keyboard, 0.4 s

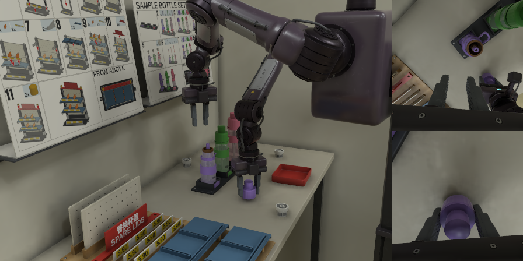R 165 602 1294, 0 100 0, 96 0 27, 49. L 3 367 1353, 0 100 -1, 95 0 31, 28. Base. Camera 632, -1 28 96, 100 3 0

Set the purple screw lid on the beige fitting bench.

R> d1 f9 w1 x10 L> d23 f52 w45 e12
